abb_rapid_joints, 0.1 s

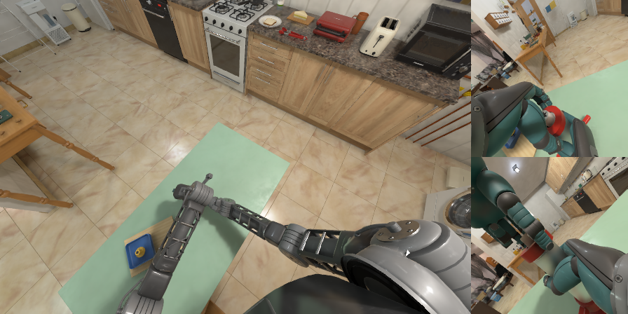R joints 3 -8 -24 53 140 -25 -68, 477 112 919, 19 96 -20, 98 -19 0, 0, tips 16 41 121, 22 59 121, 5 49 122, -12 56 118. L joints 22 12 -55 94 -13 -100 92, 473 71 993, -1 1 -100, -73 -68 0, 68, tips 15 -5 124, 24 -88 125, 6 -88 125, -10 -40 66. Torso joints 596. Base. Camera 214 -32 1739, 38 -23 -90, -51 -86 0
T_ROB_R: MoveAbsJ [3.3,-7.6,-23.7,52.6,139.8,-25.4,-67.9], vmax, fine, tool0;
T_ROB_R: g_MoveTo 0.0;
T_ROB_R: Set_thumb [16.2,41.3,121.0];
T_ROB_R: Set_index [21.9,58.7,121.5];
T_ROB_R: Set_middle [4.7,49.0,122.5];
T_ROB_R: Set_ring [-11.7,55.8,118.4];
T_ROB_L: MoveAbsJ [21.6,11.9,-55.0,93.8,-12.8,-100.5,92.0], vmax, fine, tool0;
T_ROB_L: g_MoveTo 68.4;
T_ROB_L: Set_thumb [15.3,-4.8,124.1];
T_ROB_L: Set_index [23.7,-88.1,125.1];
T_ROB_L: Set_middle [6.3,-88.5,125.4];
T_ROB_L: Set_ring [-9.9,-40.4,66.1];
Set_torso [596.0];
Set_base [0.0,0.0,0.0];

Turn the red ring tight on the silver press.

T_ROB_R: MoveAbsJ [3.4,-7.7,-23.5,52.5,139.7,-25.6,-68.2], vmax, fine, tool0;
T_ROB_R: Set_thumb [16.8,62.4,112.0];
T_ROB_R: Set_index [20.9,50.9,119.3];
T_ROB_R: Set_middle [4.4,44.8,120.8];
T_ROB_R: Set_ring [-11.6,53.5,117.7];
T_ROB_L: MoveAbsJ [21.6,11.9,-55.0,93.7,-12.8,-100.5,91.9], vmax, fine, tool0;
T_ROB_L: g_MoveTo 61.1;
T_ROB_L: Set_thumb [15.3,-10.8,124.1];
T_ROB_L: Set_index [23.7,-82.1,125.1];
T_ROB_L: Set_middle [6.3,-83.5,125.4];
T_ROB_L: Set_ring [-9.9,-40.4,66.2];
